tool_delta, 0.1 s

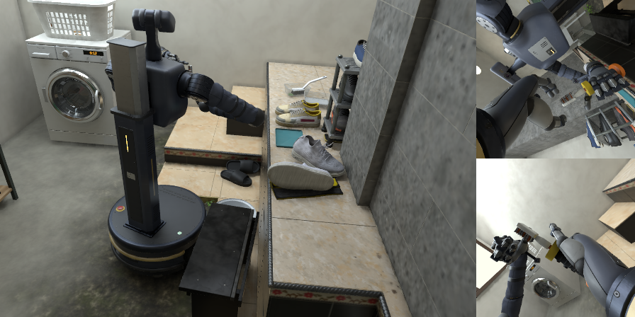R -253 709 1923, -89 -12 45, 46 -12 88, 0, tips 67 96 77, 21 47 90, 5 41 84, -11 40 79, -29 45 72. L -268 609 1944, 96 2 -29, 29 2 96, 50, tips 15 -14 124, 23 -79 125, 6 -79 125, -10 -40 66, -22 -39 60. Base. Camera 1564, 3 53 85, 100 -6 0

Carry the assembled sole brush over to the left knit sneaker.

R500500500500500500500t497500503i500499495m500499493r500499495l500501499 L499500499500500500499t500499500i500500500m500500500r500500500l500500500 B500500510
